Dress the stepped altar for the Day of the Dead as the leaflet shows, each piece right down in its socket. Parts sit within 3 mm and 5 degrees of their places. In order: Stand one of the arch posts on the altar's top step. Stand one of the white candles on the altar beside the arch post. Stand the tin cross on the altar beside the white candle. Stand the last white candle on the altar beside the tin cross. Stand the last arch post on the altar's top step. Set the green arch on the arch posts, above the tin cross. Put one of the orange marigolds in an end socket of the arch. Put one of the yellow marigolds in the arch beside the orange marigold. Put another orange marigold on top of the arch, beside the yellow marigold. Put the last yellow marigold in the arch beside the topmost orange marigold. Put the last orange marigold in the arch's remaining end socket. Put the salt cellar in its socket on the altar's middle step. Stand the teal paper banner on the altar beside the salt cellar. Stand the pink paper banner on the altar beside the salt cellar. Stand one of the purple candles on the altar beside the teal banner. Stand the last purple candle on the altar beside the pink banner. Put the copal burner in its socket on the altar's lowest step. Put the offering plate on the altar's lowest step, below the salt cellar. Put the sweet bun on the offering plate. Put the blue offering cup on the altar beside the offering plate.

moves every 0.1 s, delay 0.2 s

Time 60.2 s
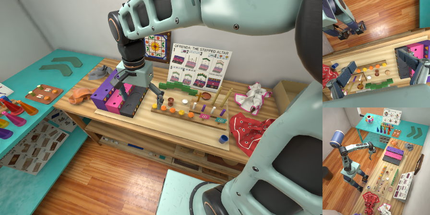C552 R480599329500600500405500531138e531502263

hold
R500497500
R500490500e500491500
R500482500e500482500
R500479500e500478500
R500480500e500479500
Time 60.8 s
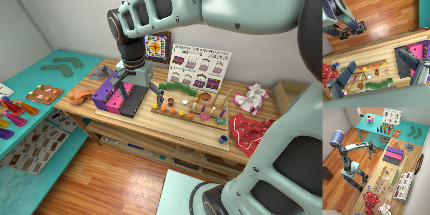C552 R480598329500600500405500531138e531503262

R500485500e500482501
R500493500
hold
R500500500
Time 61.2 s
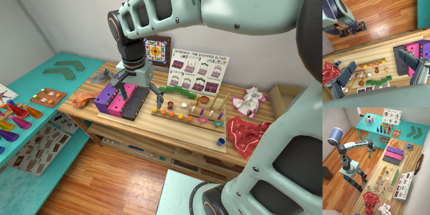C552 R480599329500600500405500531138e531502263

hold
hold
hold
B500502500
B500506500
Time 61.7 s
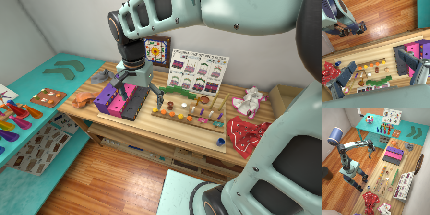C552 R480599329500600500405500531138e531502263

B500511500
B499515500
B499519500
B499522501
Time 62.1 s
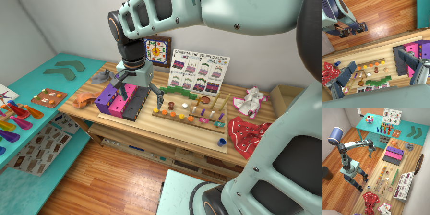C552 R480599329500600500405500531138e531502263

B499526501
B499529500
B499532500
B498534501
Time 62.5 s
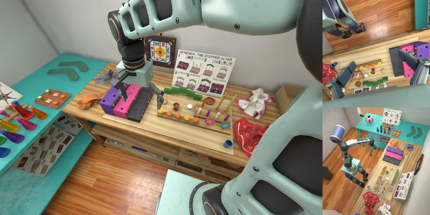C552 R480599329500600500405500531138e531502263

B498535501
B498536500
B499537500
B499538501
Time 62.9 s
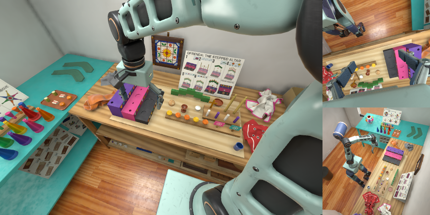C552 R480599329500600500405500531138e531502263

B498538501
B498537501
B498535500
B499534500
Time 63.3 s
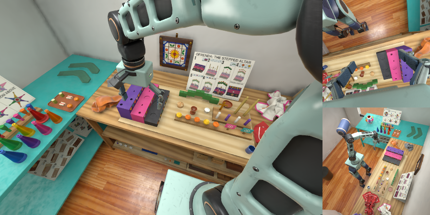C552 R480599329500600500405500531138e529502263

B499532501
B499529501
B499525500
B499522500
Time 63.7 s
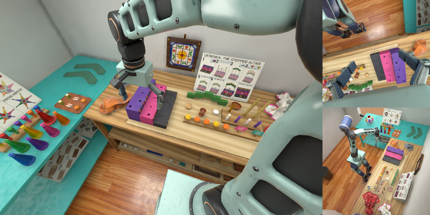C552 R480599329500600500405500531138e531502263

B499518500
B499515500
B500510500
B500506501
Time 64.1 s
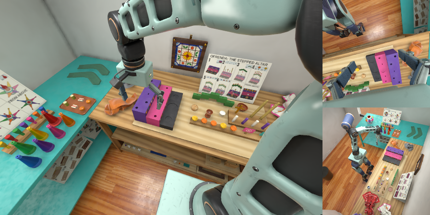C552 R480599329500600500405500531138e530502263

hold
hold
hold
hold
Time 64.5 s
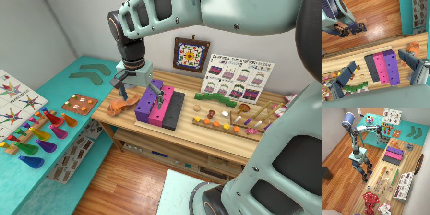C552 R480599329500600500405500531138e531502263

hold
R506501501500500500460
R513504502500500500460
R525508506500501500460
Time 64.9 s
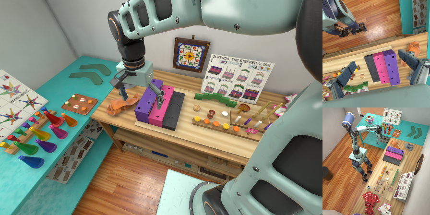C552 R482599329500600500405500531133e531501262

R534512511501501500460
R542516516502502499460
R545519520503503499460
R546520520503503499460
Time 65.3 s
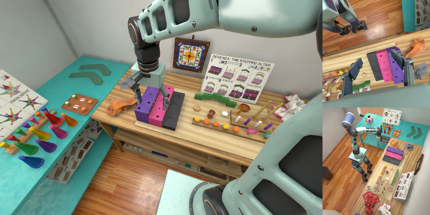C552 R497605334501600502406500533079e534501261

R548519518504504498460
R549517515504504498500
R549516513504504498500
R550516512505504498500
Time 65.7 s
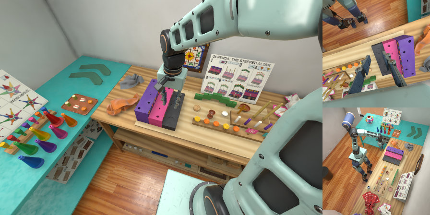C552 R516613341502600506407500537032e536501263

R550516511505504497500
R551514509505505497500
R551514508504505498500
R553514506504505497500
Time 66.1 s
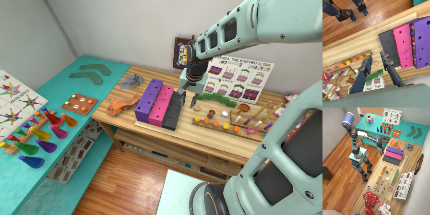C552 R541620346506599513410500544031e540502265

R553513506505505497500
R552512505505505497500
R553512504505505497500
R552512504504505497500
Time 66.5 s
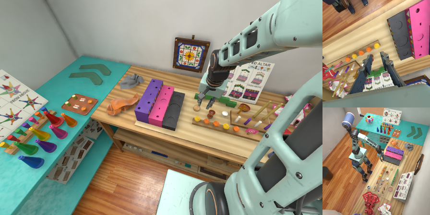C552 R564626349511598519414500551031e544503268

R552512503504505497500
R553512503504505496500
R553511502504505496500
R553511502504505497500
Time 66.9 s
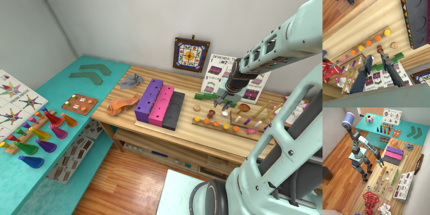C552 R585631350515596523417500556031e550505274

R552511502504505497500
R553512501504504497500
R553512501504504497500
R553512502503504497500
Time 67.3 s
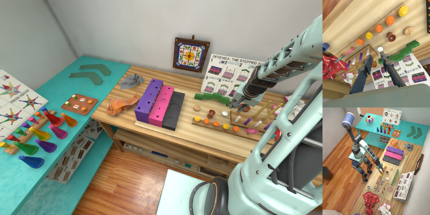C552 R608636350521594527421500562031e559509279

R552512502503504497500
R552513503503503497500
R552513503502502498500
R548515505501501499500
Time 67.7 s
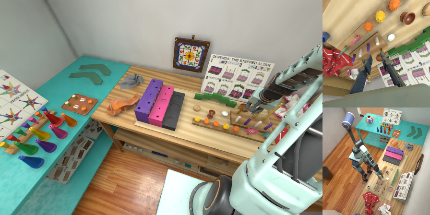C552 R634643351526592529425500566031e573515284

R543516507501501499500
R531514509
R518512509
R509508508
